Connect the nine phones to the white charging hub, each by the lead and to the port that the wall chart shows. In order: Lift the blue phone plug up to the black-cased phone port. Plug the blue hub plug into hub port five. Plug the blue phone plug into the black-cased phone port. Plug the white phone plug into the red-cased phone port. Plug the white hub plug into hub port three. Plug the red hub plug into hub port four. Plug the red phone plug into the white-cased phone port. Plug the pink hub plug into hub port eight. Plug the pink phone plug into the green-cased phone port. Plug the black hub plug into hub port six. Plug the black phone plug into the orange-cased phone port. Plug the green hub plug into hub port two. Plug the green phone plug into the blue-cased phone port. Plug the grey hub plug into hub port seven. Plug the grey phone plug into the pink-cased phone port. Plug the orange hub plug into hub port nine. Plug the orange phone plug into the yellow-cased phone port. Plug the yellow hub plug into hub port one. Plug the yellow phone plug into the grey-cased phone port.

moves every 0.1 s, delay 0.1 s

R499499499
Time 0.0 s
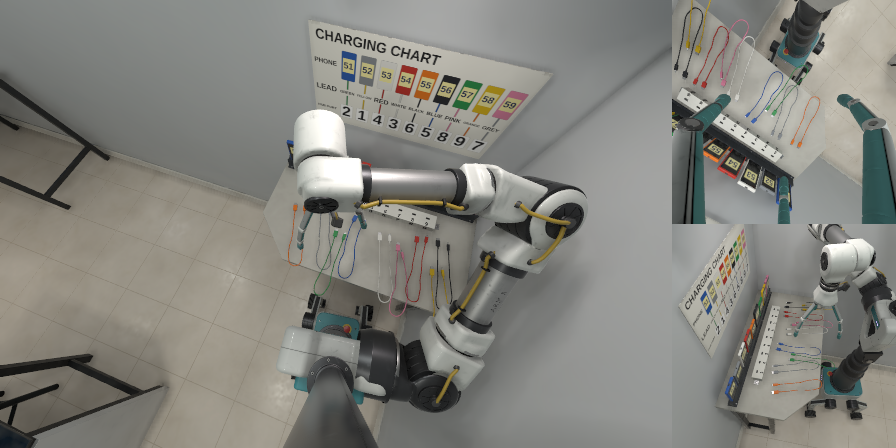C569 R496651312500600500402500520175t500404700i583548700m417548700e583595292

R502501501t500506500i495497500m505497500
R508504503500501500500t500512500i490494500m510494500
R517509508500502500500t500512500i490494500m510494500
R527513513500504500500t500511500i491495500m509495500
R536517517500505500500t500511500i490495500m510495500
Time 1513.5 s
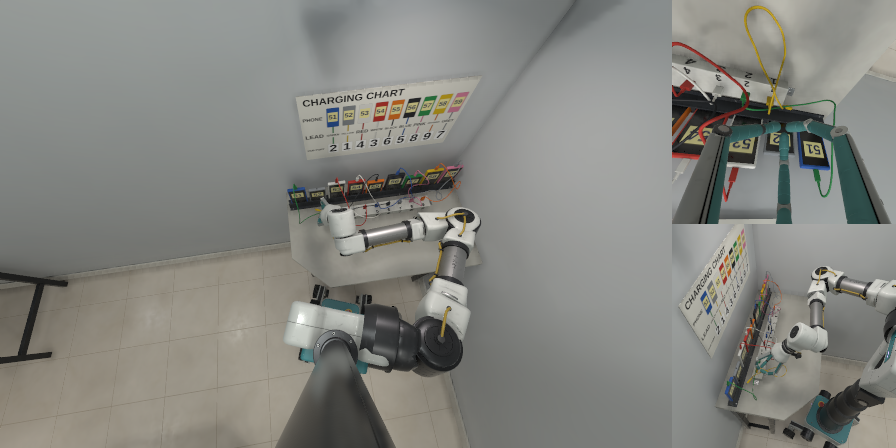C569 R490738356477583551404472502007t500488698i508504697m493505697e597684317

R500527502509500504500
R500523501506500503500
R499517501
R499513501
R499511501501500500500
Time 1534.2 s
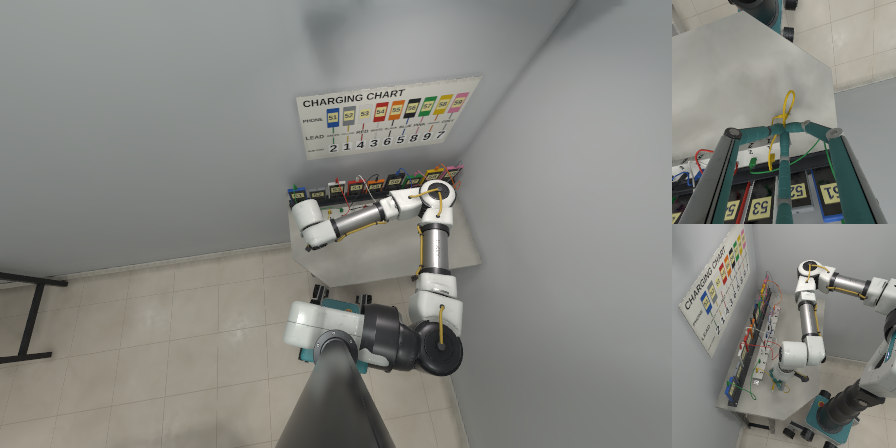C569 R482741332502599514421493560000t500495701i507505700m495504701e571665331

R490522478500504500500
R490521478500503500500
R490521478500503500500
R490520477500503500500
R491518479500503500500
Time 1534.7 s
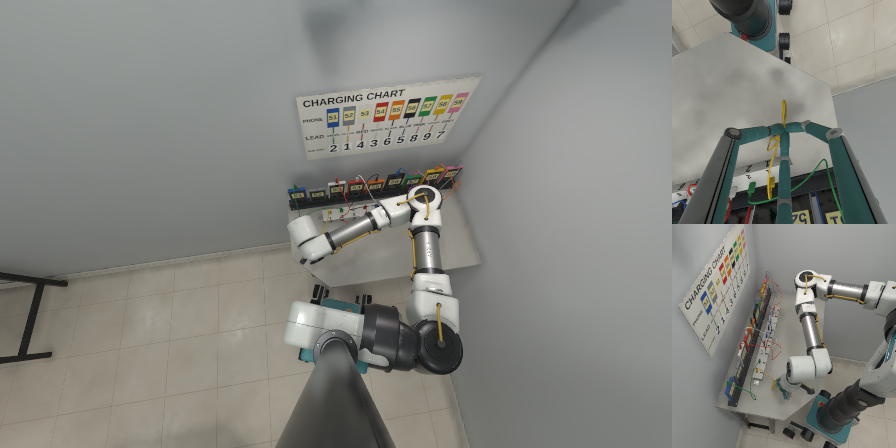C569 R478751323503599514424493565000t500495701i507505700m495504701e566673331

R493514483500503500500e491509500
R496509490
hold
hold
R499499499
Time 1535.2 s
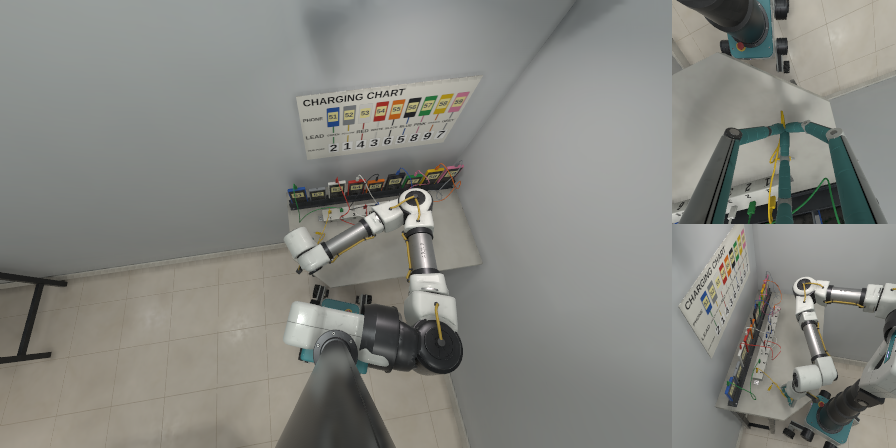C569 R476756316503599514427493568000t500495701i507505700m495504701e562676330

hold
hold
hold
hold
hold
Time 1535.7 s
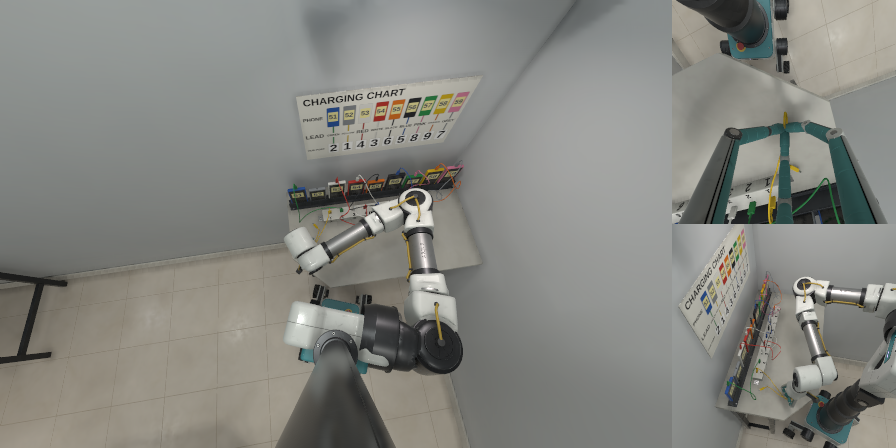C569 R476756316503599514427493568000t500495701i507505700m495504701e562676330

R497491503501494500500
R495482506501487500500
R492469511502479500500
R490462514502473500500
R489461514503471500500
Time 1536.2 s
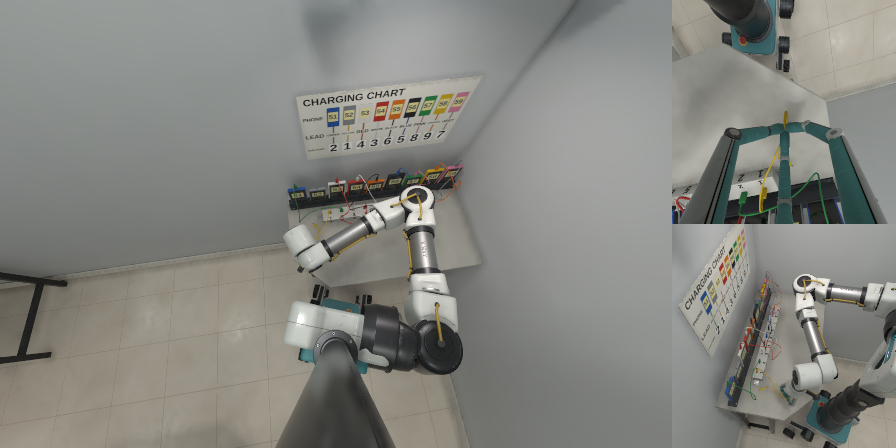C569 R475751318501599515419492558000t500495701i507505700m495504701e562672331

R490465511503470501500
R490471507502469502500
R491476504502467502500
R491479503503468503500
R491481503504468503500
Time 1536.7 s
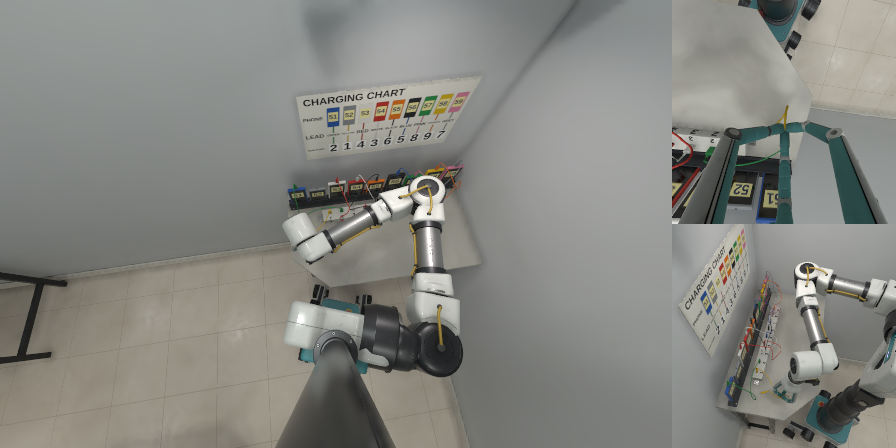C569 R470737323492598517402489516000t500495701i506505700m495504701e565661332

R491481503504468504500
R491481502505468503500
R491481502506468504500
R491482502506469504500
R492487502504469505500
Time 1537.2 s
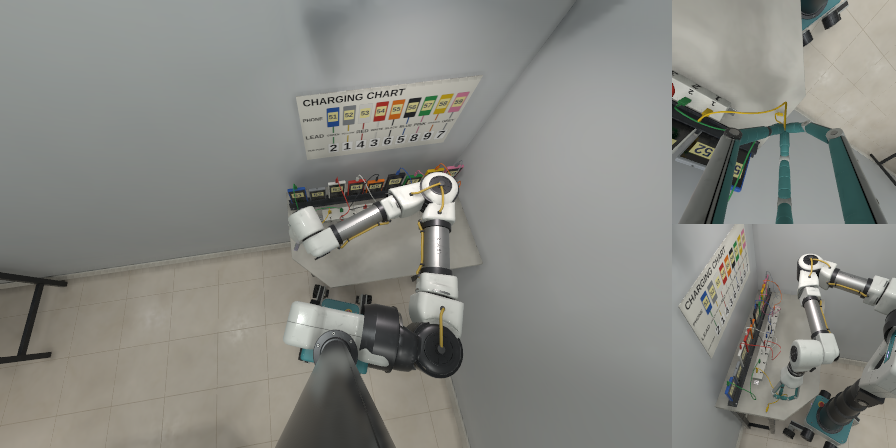C569 R466728325477596516408485463000t500495701i506505700m495504701e572655331

R493493501501468506500
R494498501500468508500
R494500500499469509500
R494500500500470510500
R494500500501469511500
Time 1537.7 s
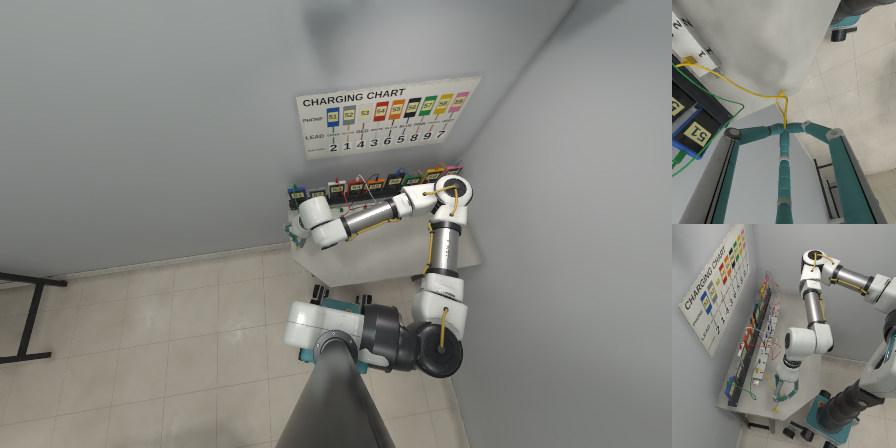C569 R462726325464593506433478429000t500495701i506505700m495504701e580657329

R493501499502470512500
R494501500502471513500
R493501500501471513500
R493502500500471513500e506513496
R492503499498473511500e500516498
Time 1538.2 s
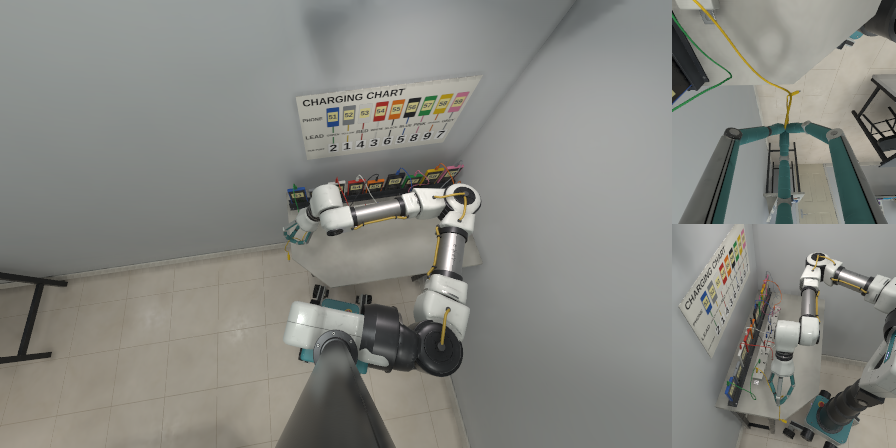C569 R459726324449585488475472408000t500495701i506505700m495503701e587663326

R492504500496475510500e493518500
R492505499495475509500
R491505499495475510500
R492504499495478510500
R493503499496483509500
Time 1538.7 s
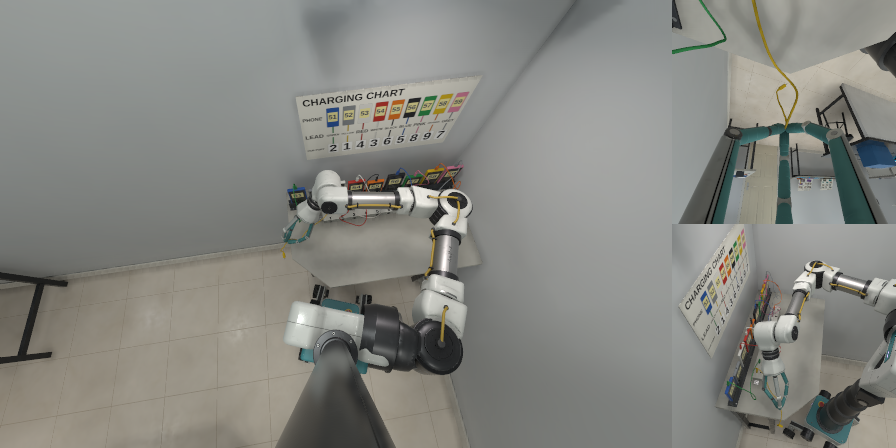C569 R456727322446574460520465408000t500496701i506506700m495503701e582674326

R496502499497490505500
R497501498499495502500
R498499499
R499499499
hold
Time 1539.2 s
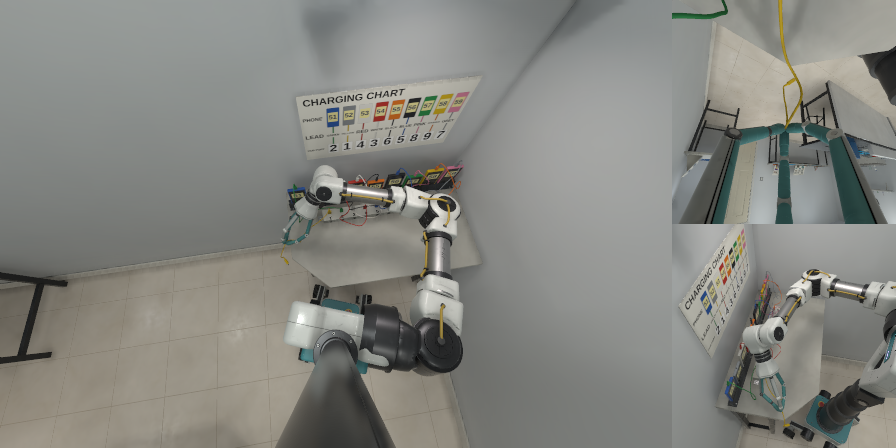C569 R455728321447569451534464413000t500496701i506506700m495503701e579677326

hold
hold
hold
hold
hold
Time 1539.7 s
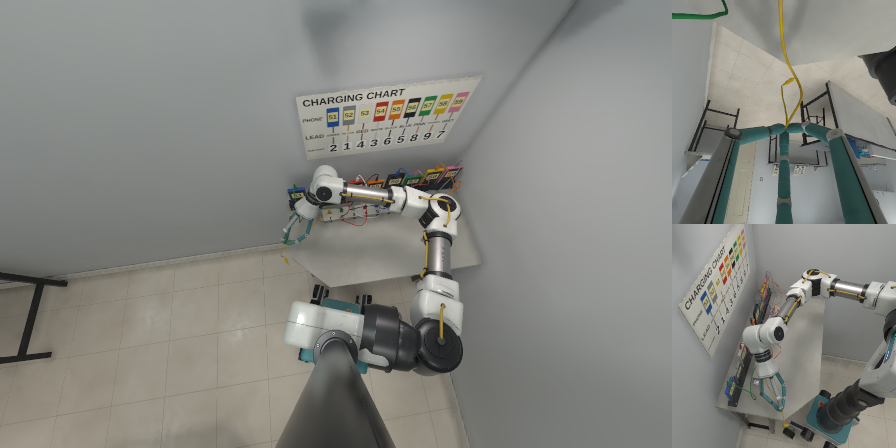C569 R455728321447570451534464413000t500496701i506506700m495503701e579677326

hold
hold
R498500498
R496500497500500501500
R494501495499499501500
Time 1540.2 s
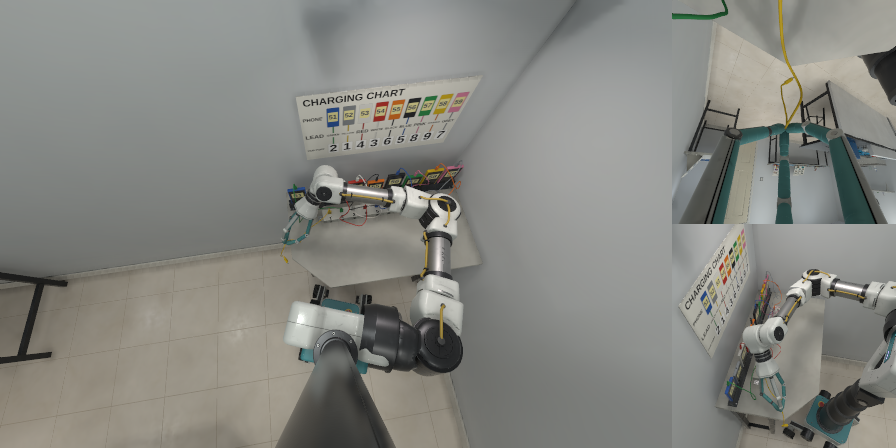C569 R455728321447570451534464413000t500496701i506506700m495503701e579677326

R494501494
R494501494499499501500
R494500494499500501500
R494500494499500501500
R493500495499500501500
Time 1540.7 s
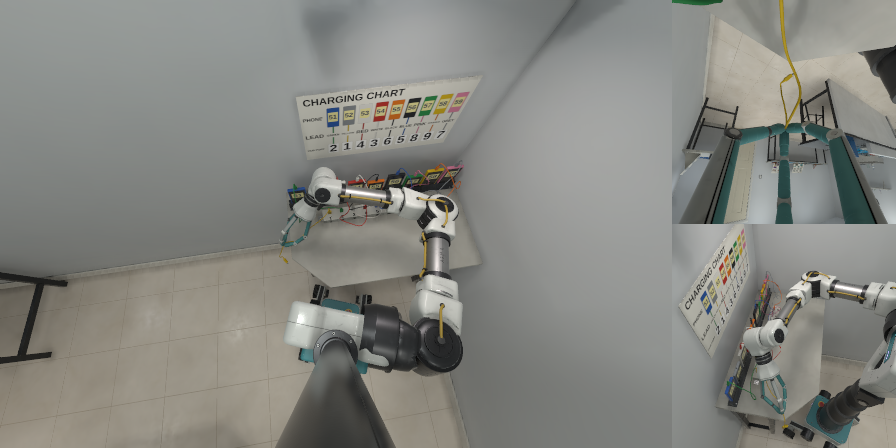C569 R453728319447568449535463414000t500496701i506506700m495503701e578679326

R493501495499499501500
R494501495499499501500
R494500494499499501500
R494500494499500501500
R494500494499500501500e499501500
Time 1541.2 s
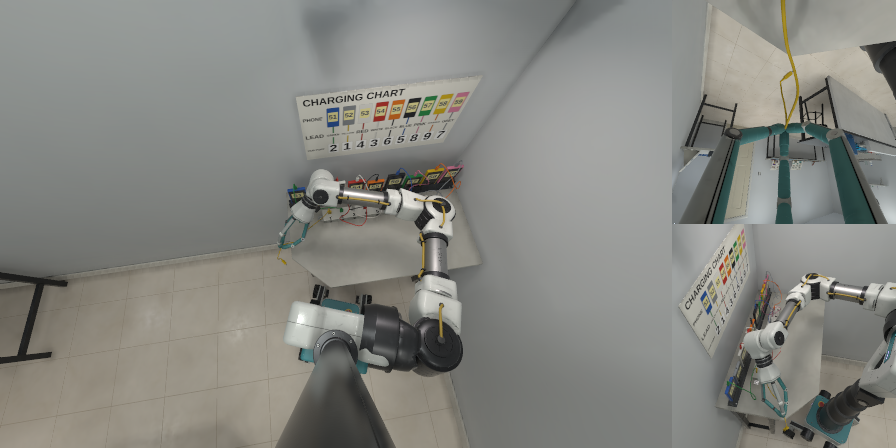C569 R451729317446566448536463415000t500496701i506506700m495503701e577680326

R494501494499500501500e499501500
R494501494499499501500
R494501494499499501500
R494501494499500501500
R494501494499500501500
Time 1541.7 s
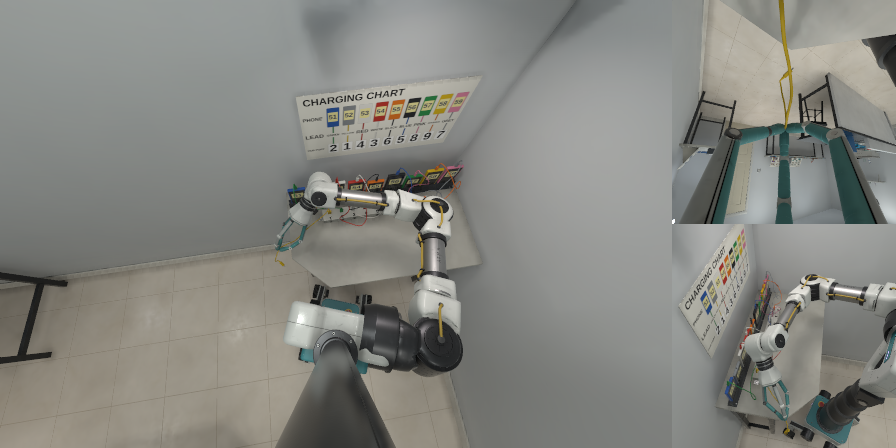C569 R448729315446565447538462416000t500496701i506506700m495503701e575681326

R494501494499500501500
R494500494499499501500
R493500494499499501500
R493500494499499501500
R493501494499500501500
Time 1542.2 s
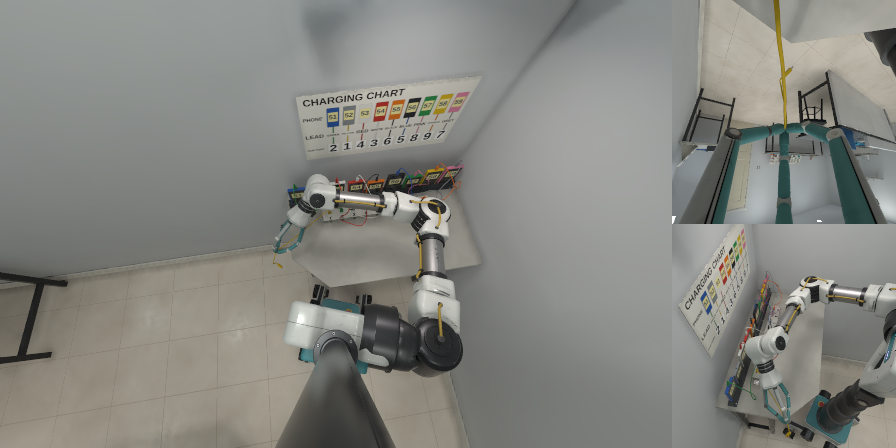C569 R446729312445563445539461416000t500496701i506506700m495503701e574683326

R493501493499500501500
R494501493499500501500
R494500493
R493500493
R499499499
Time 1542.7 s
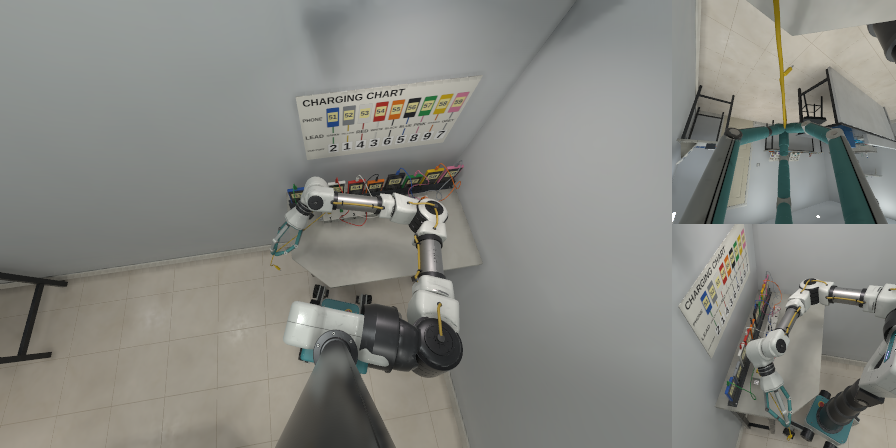C569 R444730311444561444540461417000t500496701i506505700m495503701e573685326

hold
hold
hold
hold
hold
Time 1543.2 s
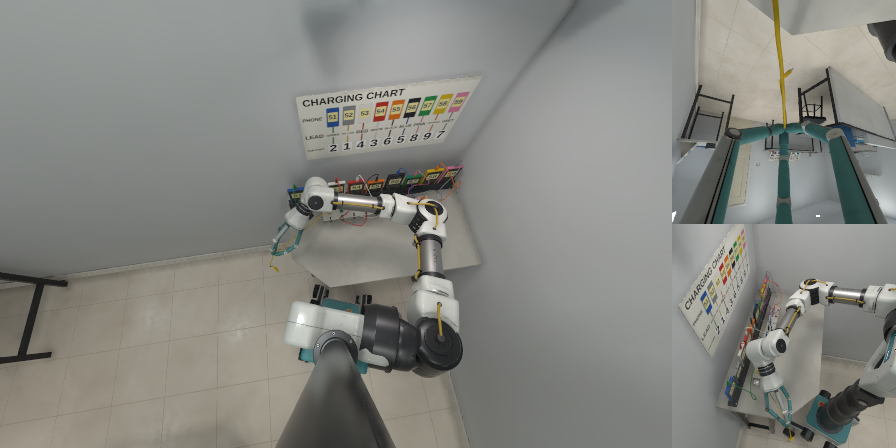C569 R444730311444561444540461417000t500496701i506505700m495503701e573685326

hold
hold
hold
R498504500499499500500t500513495i487491494m514492493
R498509501499498501500t500511496i489492496m512493495
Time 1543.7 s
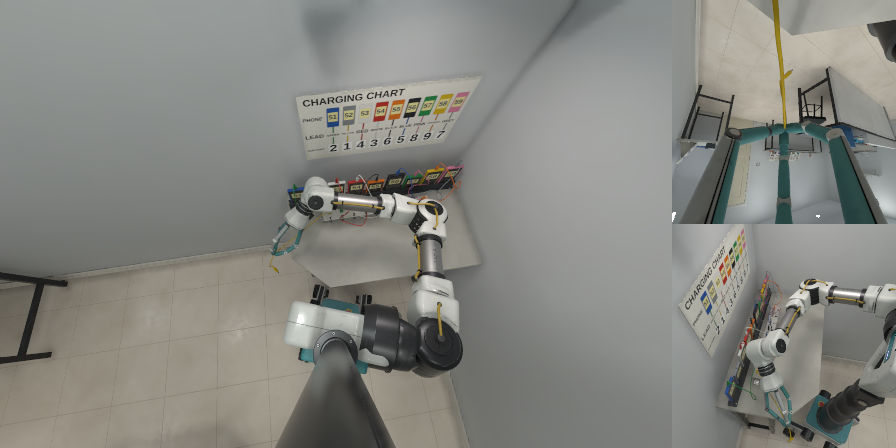C569 R444730311444561444540461417000t500496701i506505700m495503701e573685326

R497515502498497502500t500510496i490493496m511494495
R497518502498497502500t500509497i491493497m510494496
R497520500498498502500i492494497m509495496
R497520499498499502500t500508497i493494497m508495496
R497519498
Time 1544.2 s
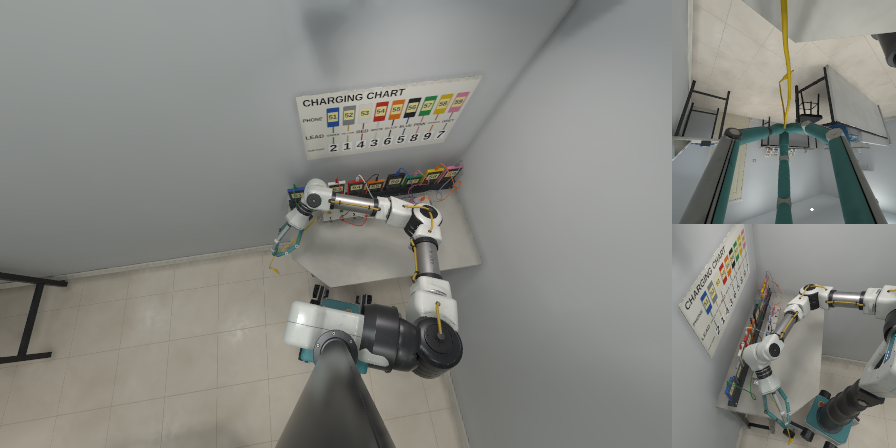C569 R444736311445558440544459420000t500496701i506505700m495503701e571690324

R498516498499500501500e499509496
R498510498m507495497e499504498
Ri494495497e500502499
R499500499500500500500
hold
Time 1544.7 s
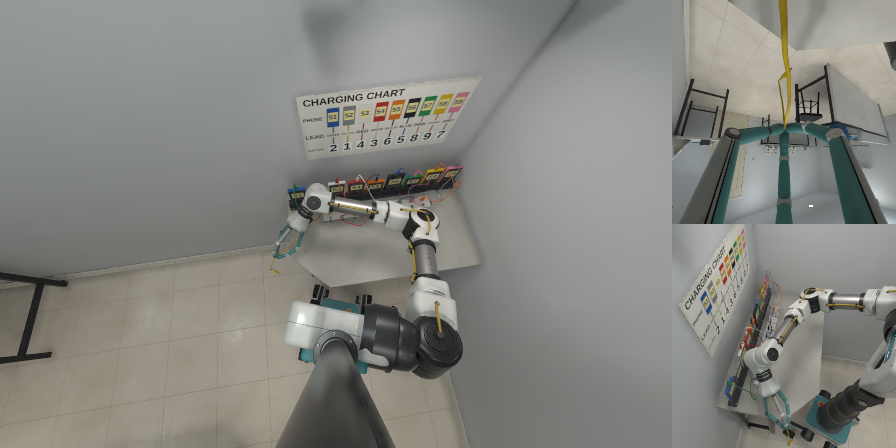C569 R443742311444556439545459421000t500496701i506505700m495503701e570694323

Rt500507498m507495497
hold
hold
hold
R498500498
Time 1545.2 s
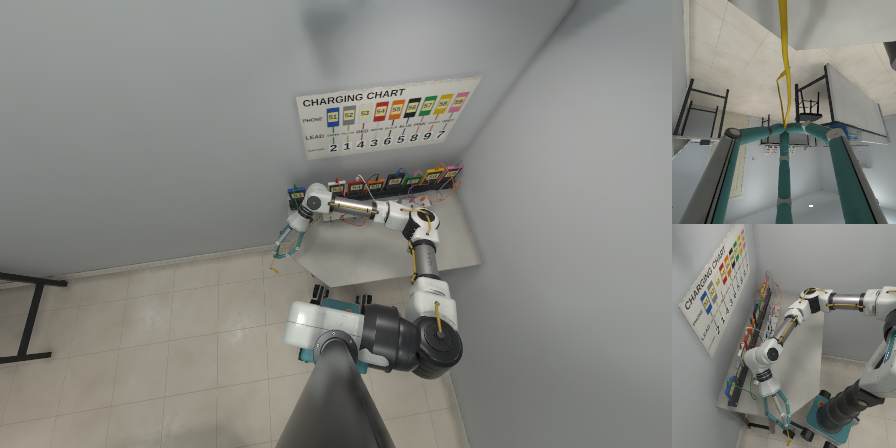C569 R444741311444556439545459421000t500496701i506506700m495503701e570694323

R496499497
R495499495
R494499494
R494499494
R494499493i494495498
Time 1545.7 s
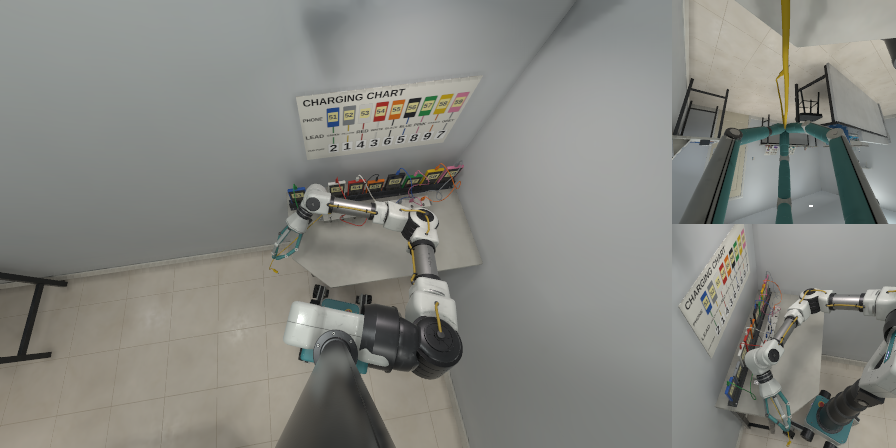C569 R442741310444556439545459421000t500496701i506505700m495503701e569694323

R493499493
R493499493
R500499500
hold
hold
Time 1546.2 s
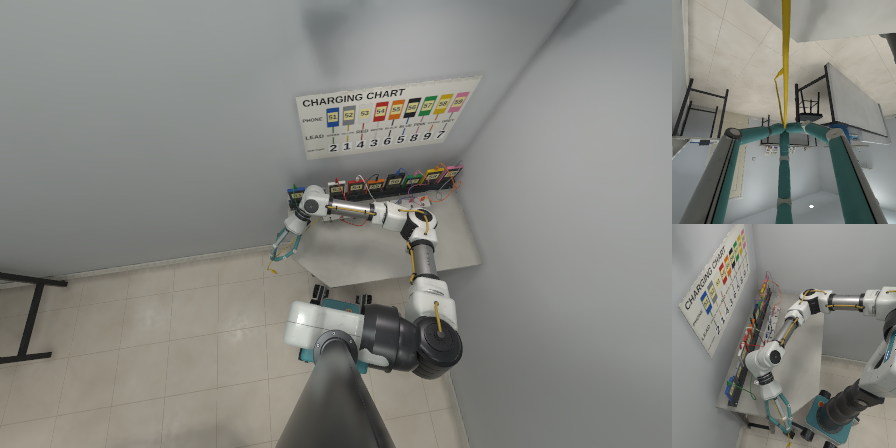C569 R442741309444556439544459421000t500495701i506505700m496503701e568695323

hold
R498500499
hold
Rt500509497i492494497m508495497
Rt500513495i487491494m513492494
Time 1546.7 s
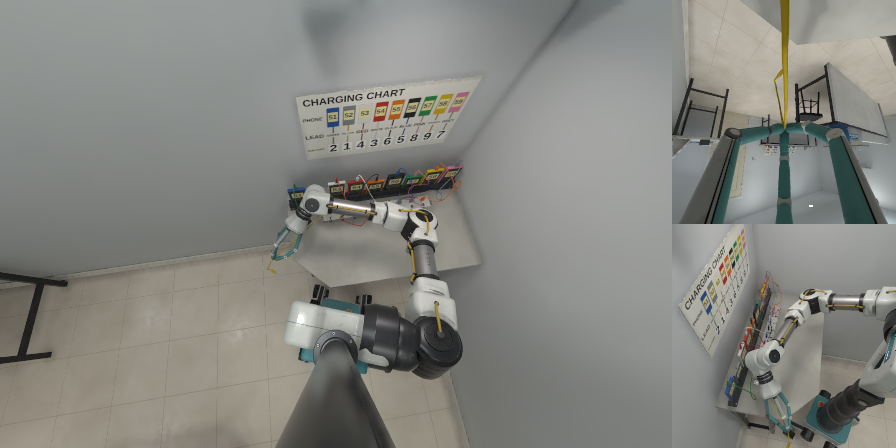C569 R442741309444556439545459421000t500495701i506505700m496503701e569695323

Rt500514494i485490493m515490493
hold
hold
Rt500514495
hold
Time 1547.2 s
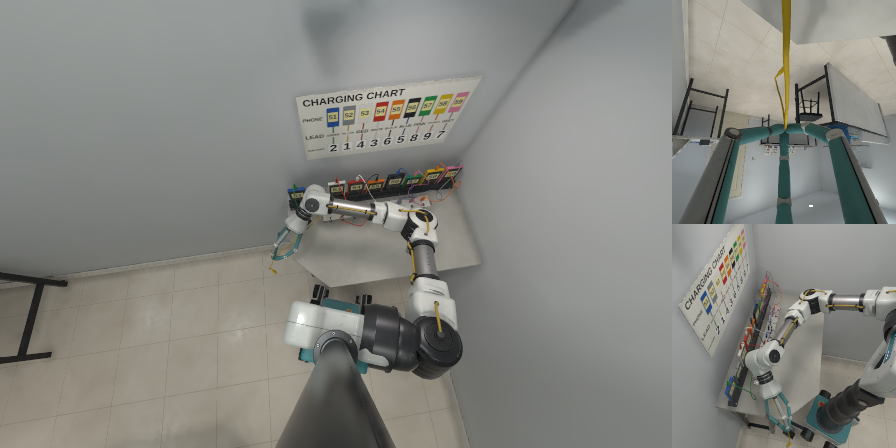C569 R442741309444556439545459421000t500496700i505505700m496503700e569695323

hold
hold
R498499498
R497499497
R496499496
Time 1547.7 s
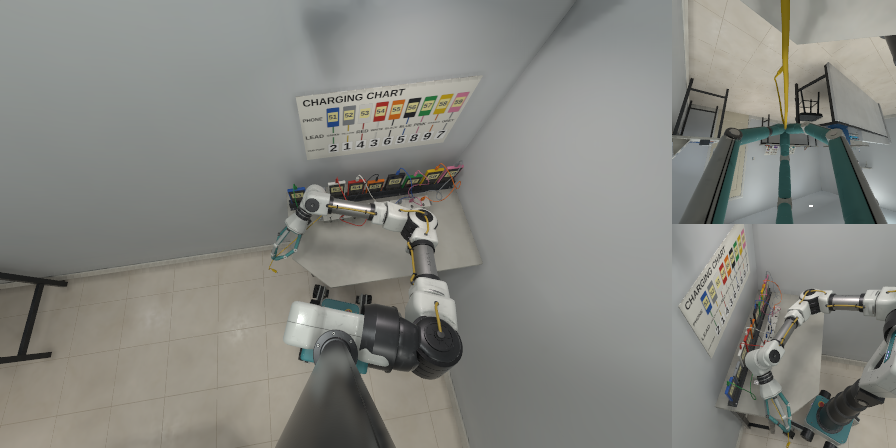C569 R442741309444556439545459421000t500496700i505505700m496504700e569695323

R494499494
R493499493
R493499492
R499499499
hold
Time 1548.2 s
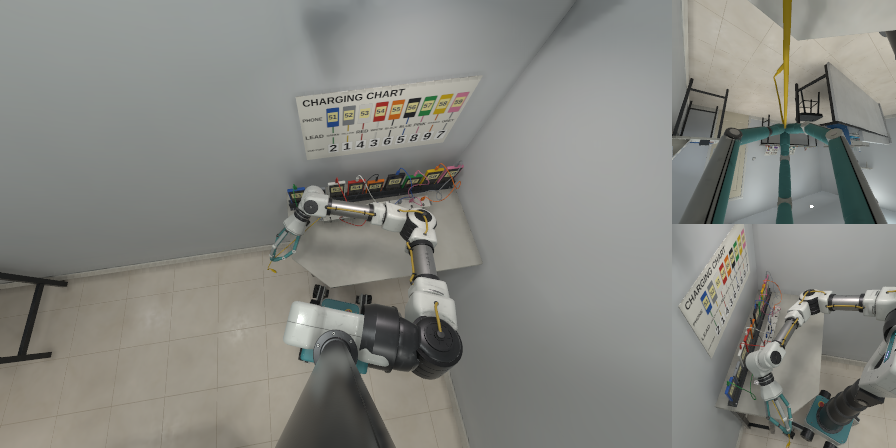C569 R440741308444556439544459420000t500496700i505505700m497504700e568695322

hold
hold
hold
hold
hold
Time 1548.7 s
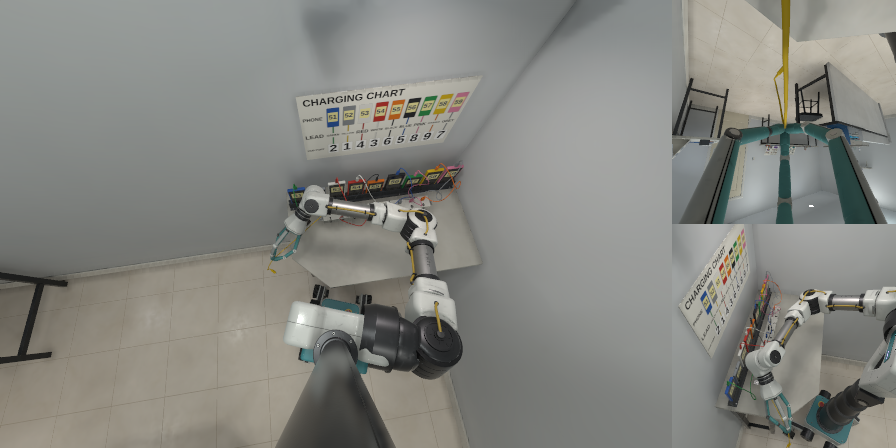C569 R441741308444556439544459421000t500496700i505505700m497504700e568695323

Rt500512496i489492496m511492495
Rt500510497i492493497m509493496
Rt500509497i493494497m507494496
R498500498t500508497i494495497m506495497
Ri495495498
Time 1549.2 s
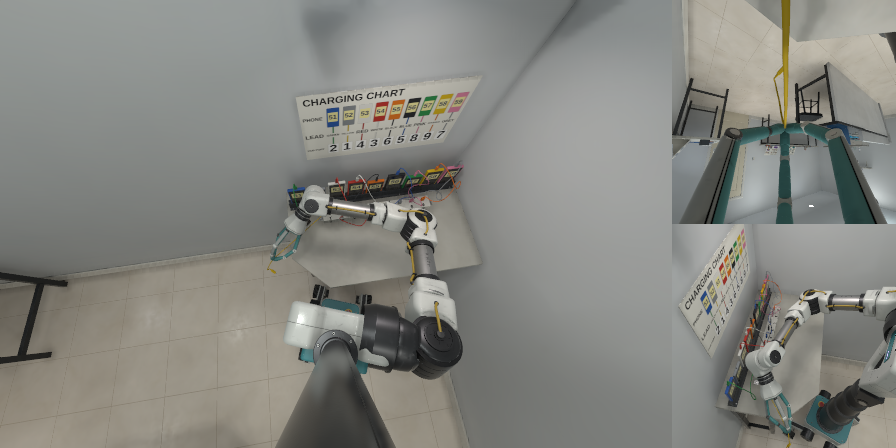C569 R441741308444556439544459421000t500496701i505505700m496504700e568695323

Rt500507498m506495498
Ri495496498m506496498
Ri496496498m505496498
Rt500507498
Rt500506498
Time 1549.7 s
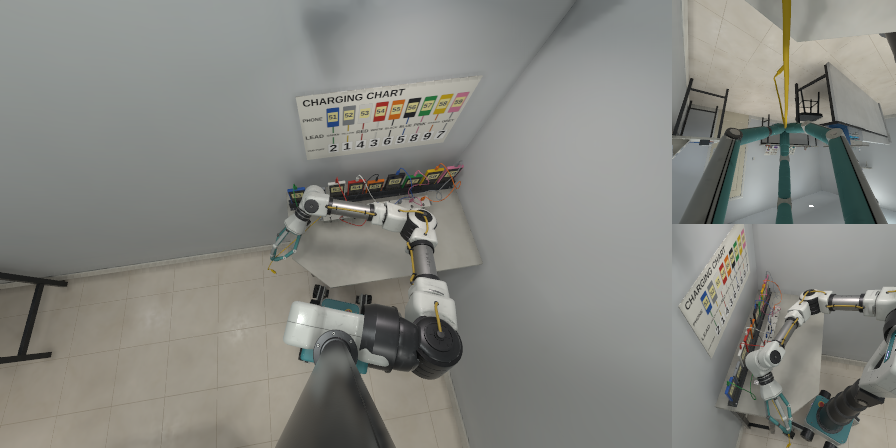C569 R441741308444556439544459421000t500495701i506505700m495504701e568695322

R497499497
R495499495
R493499494
R493499493
R494499494i496497499
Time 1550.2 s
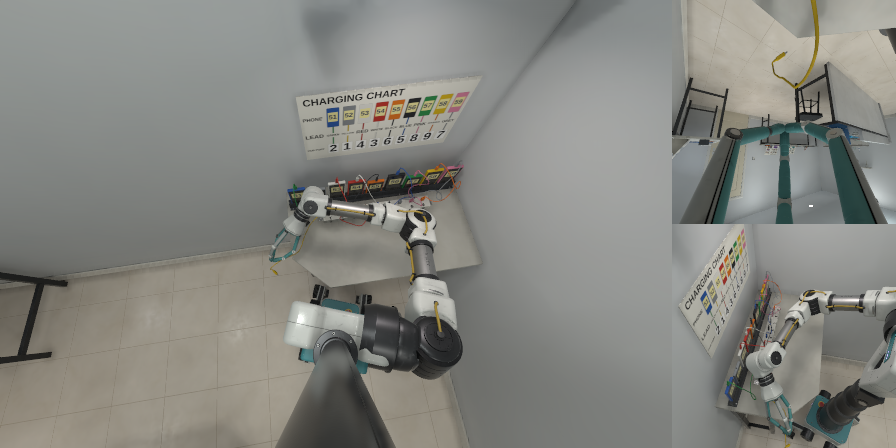C569 R440741307444556439545459421000t500496701i506504700m495504701e568695323

R494499494
R494499494
R494499494t500502498i497497499m503497498
R494499494
R494499494t500503498m504497498
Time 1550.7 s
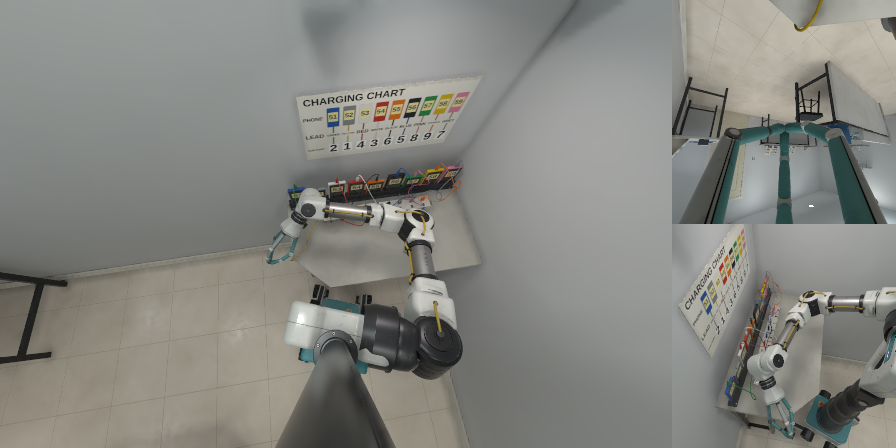C569 R438741305444556439545459421000t500495701i506504700m495504701e567696323

R494499494i496497498m505497498
R494499494
R494499494t500504499
R494499494
R494499494
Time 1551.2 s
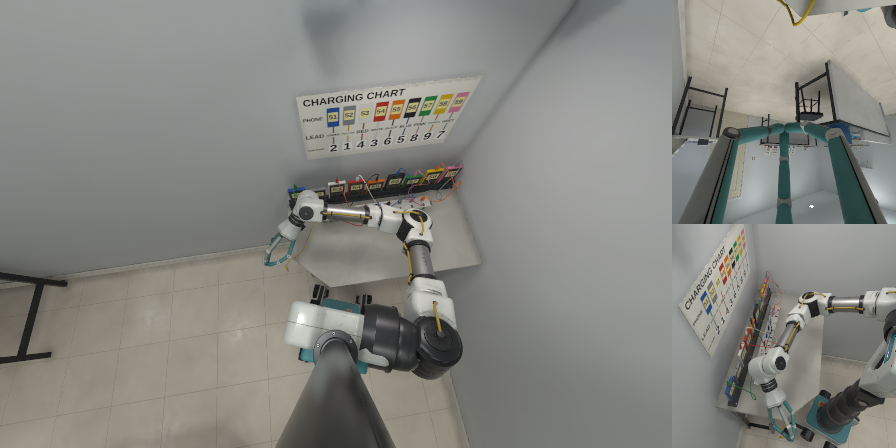C569 R436741303444556439545459421000t500495700i505504700m495503700e565696323

R494499494
R494499494
R494499494
R494499494
R494499494
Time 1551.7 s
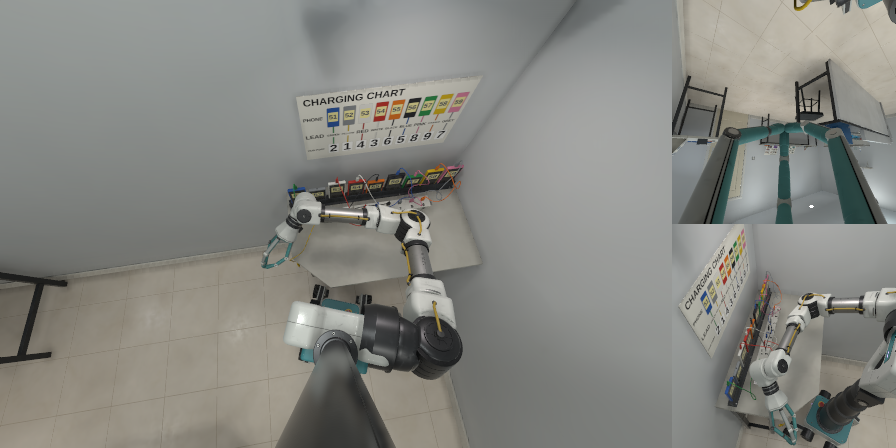C569 R434740301444556439545459421000t500495700i505504700m495503700e564696323

R495499494
R495499494e499499501
R496499496e499499501
Re499498501
hold
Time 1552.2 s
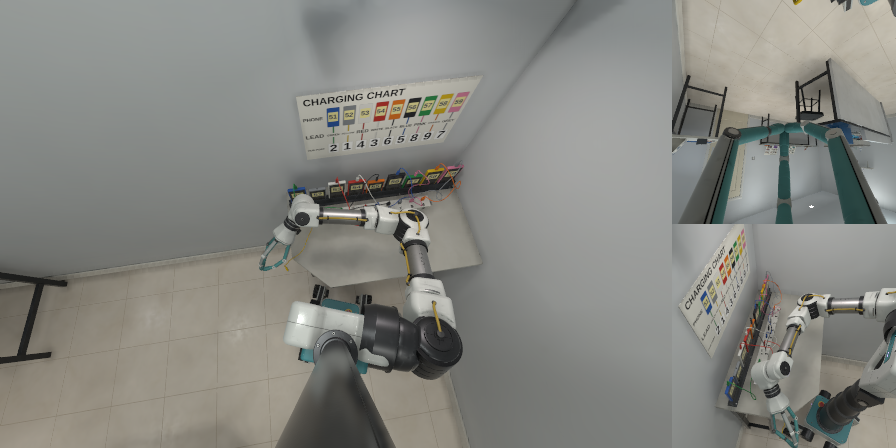C569 R432740299444556439545459421000t500495700i505504700m495503700e563696323

R498500499
hold
hold
hold
hold
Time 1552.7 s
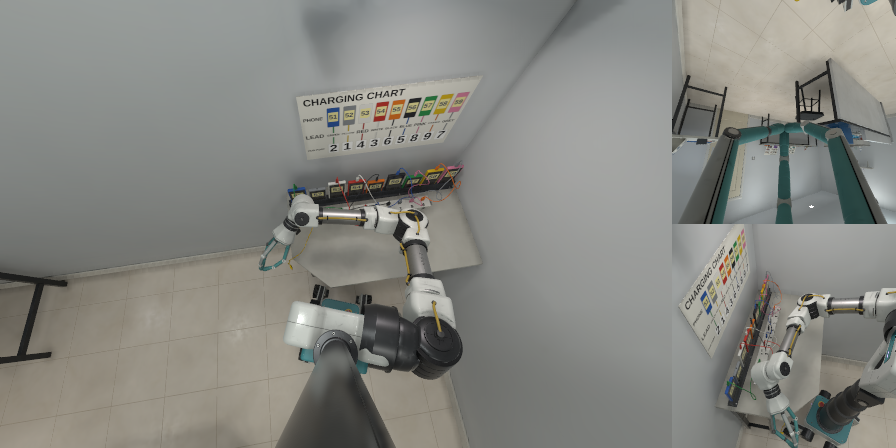C569 R432740299444556439545459421000t500495700i505504700m495503700e562696323

hold
hold
hold
hold
hold
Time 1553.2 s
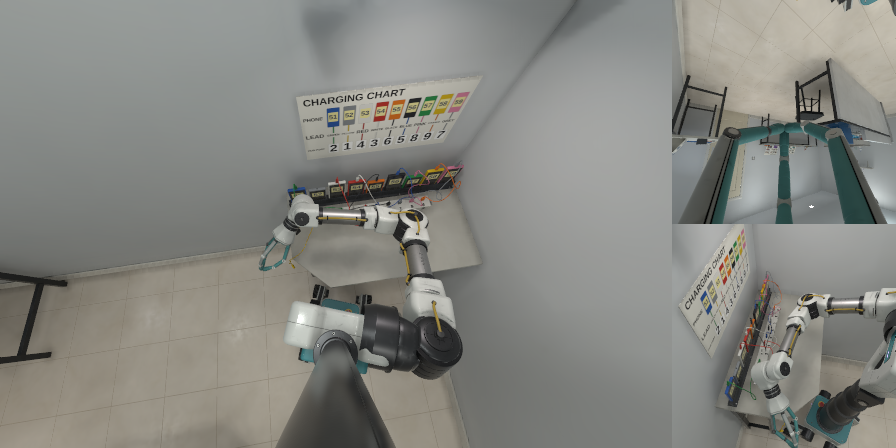C569 R432740298444556439545459421000t500495700i505504700m495503700e562696323

hold
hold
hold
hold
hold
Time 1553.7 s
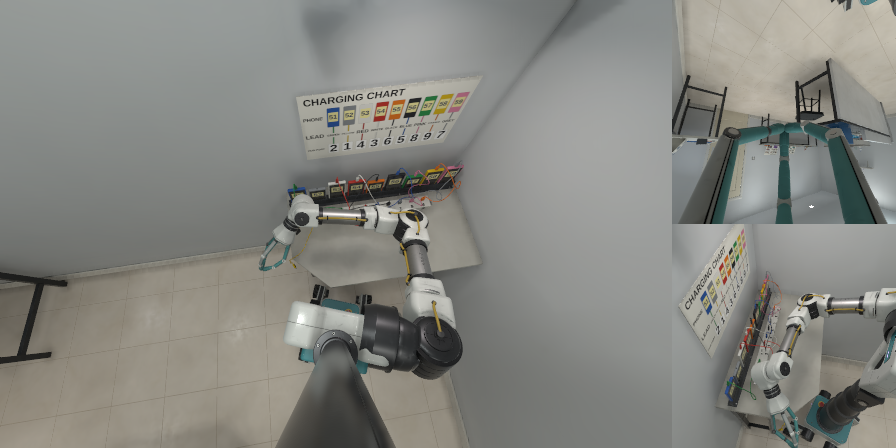C569 R432740298444556439545459421000t500495700i505504700m495503700e562696323

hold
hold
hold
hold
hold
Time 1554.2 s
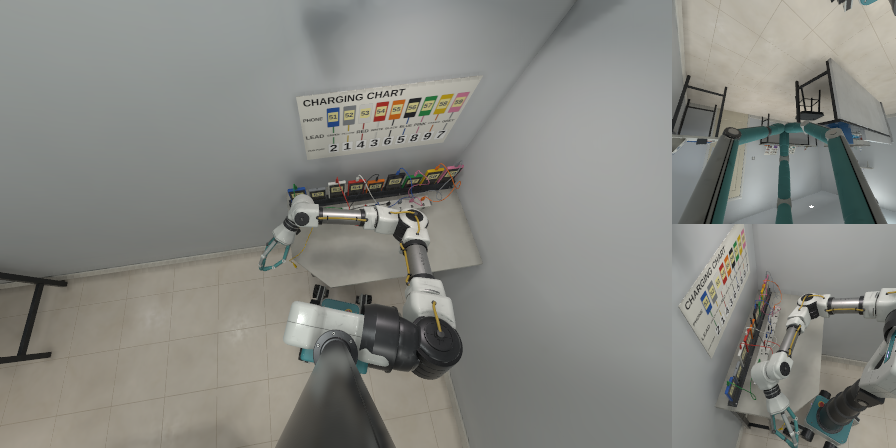C569 R432740298444556439545459421000t500495700i505504700m495503700e562696323

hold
R504497500504502495500i497498499
R509495502509504489500t500500499i500500499m500499499
R514492504516506482500t500493499i506503499m494503499
R516492505519507478500t500489499i508504499m491505499
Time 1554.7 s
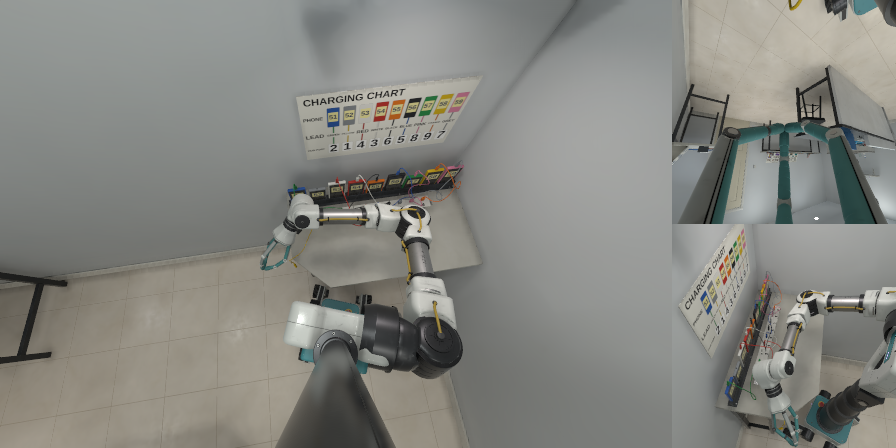C569 R434740299447564444539460417001t500494700i506504700m494504700e563693325

R517491505522508475500i508504500m492505500e487434520
R517492504522508475500e481433517
R516493504521508478500
R513495503517507482500
R508496502511504489500
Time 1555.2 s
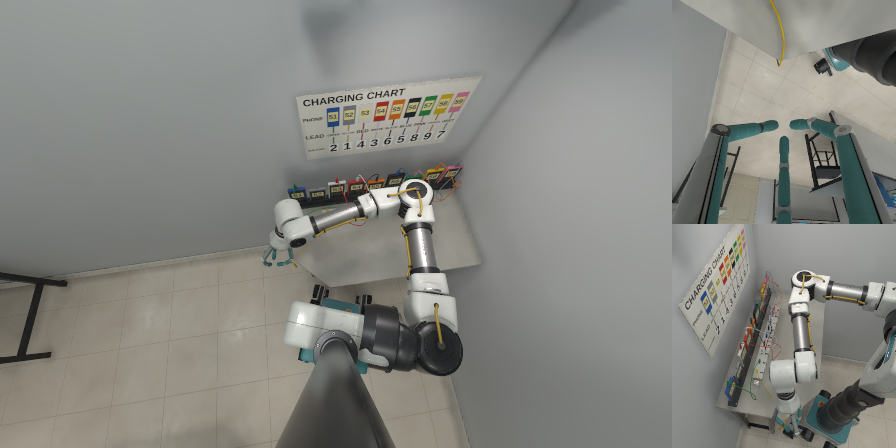C569 R443738304469591474518479404021t500484699i515508699m486509700e558666333

hold
hold
R499500499500500499500
R499500499
hold
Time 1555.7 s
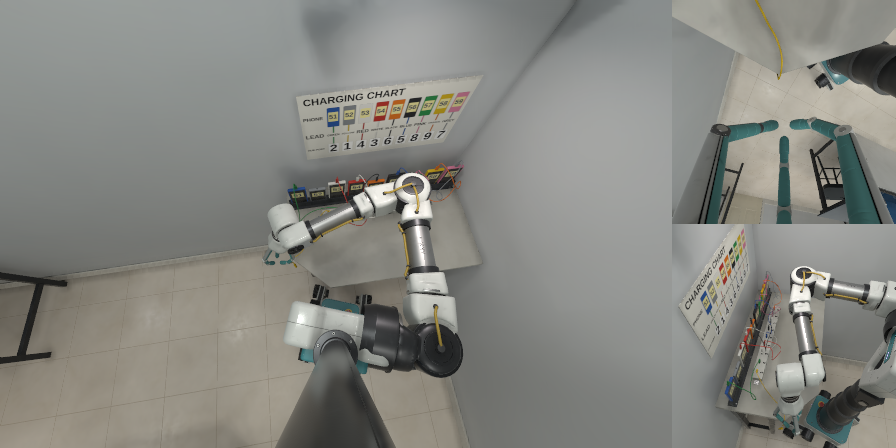C569 R445738305475595481514484402021t500484699i515508699m486509700e554659333

hold
R500505501501501499500
R500513502501502498500
R501523505502503496500
R502529507503503495500
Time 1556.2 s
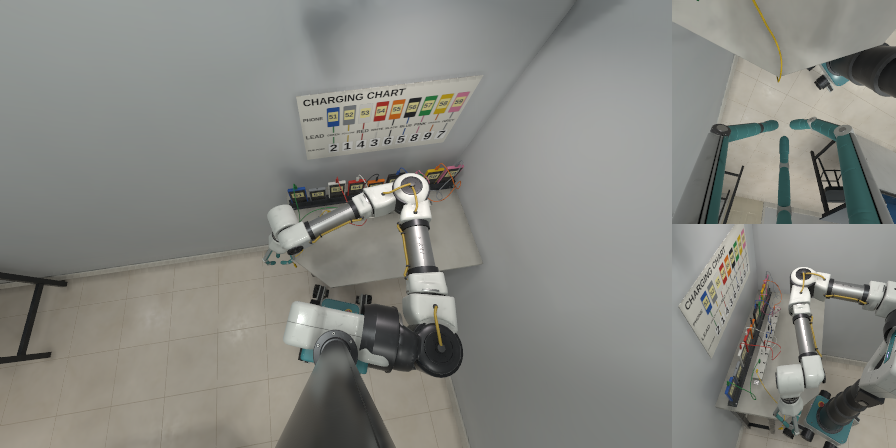C569 R446742306477596482512485402021t500484699i515508699m486509700e553660333

R503532508504504494500
R502533507505504494500
R502533507505504494500
R502534507505504494500
R502529507504504495500
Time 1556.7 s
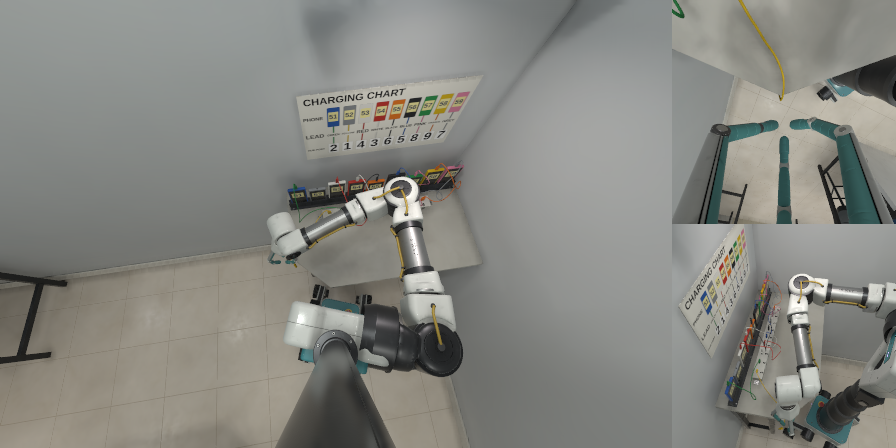C569 R448756310484598489505490401021t500484699i515508699m486509700e547665333

R502523505503503496500
R501513503
hold
hold
hold
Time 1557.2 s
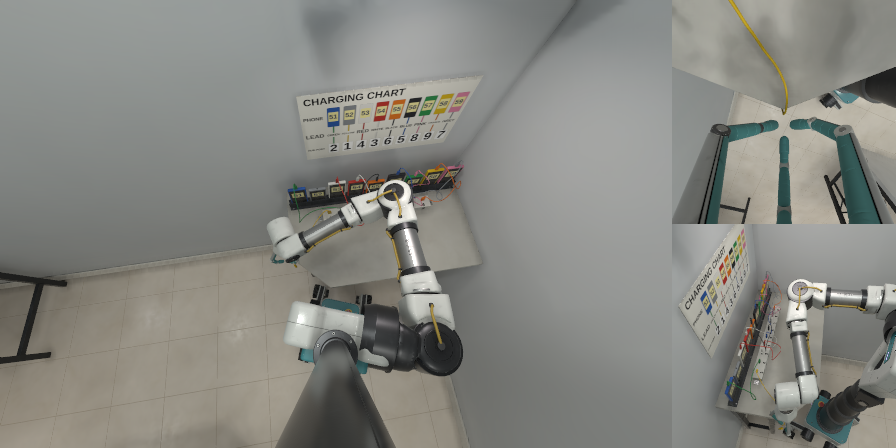C569 R449763312488599492503493400021t500484699i515508699m486509700e545667332

R499502499501500499500
R500506500
R500511500501500498500
R501515501502501497500
R500516501502500497500
R500516501502500497500
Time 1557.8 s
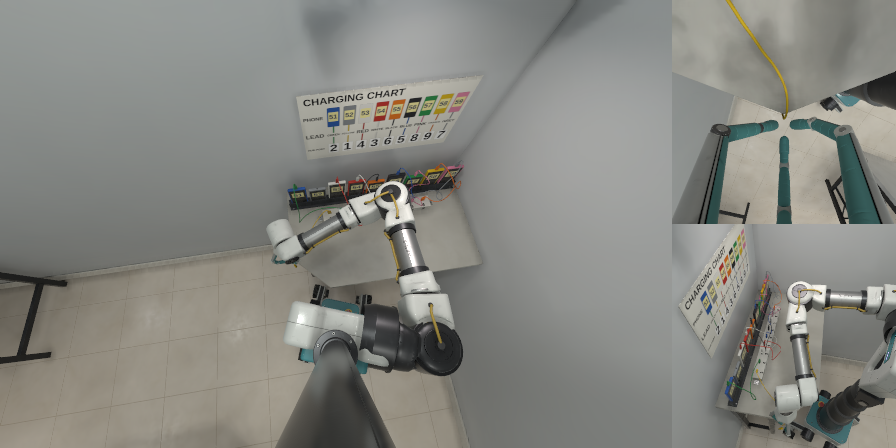C569 R449767312490599494502494400021t500484699i515508699m486509700e544668332

R500513500
R501511500
R501507500
R501505500
R500503500
